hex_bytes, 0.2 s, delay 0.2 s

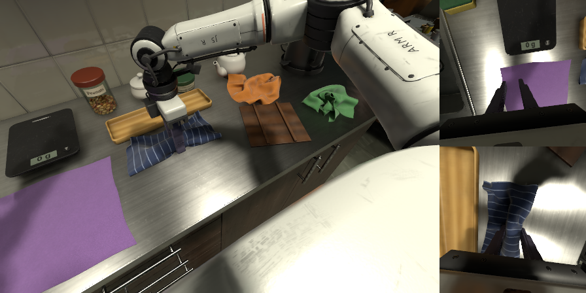R -120 421 366, 1 100 0, 52 -1 -85, 40. L -471 346 187, 0 100 0, 85 0 53, 34. Base. Head -32 50. Camera 1347, 0 77 64, 100 0 0

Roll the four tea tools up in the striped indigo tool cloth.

80281F7777E37FE7FEB72800800800800800800BC7800800800800800
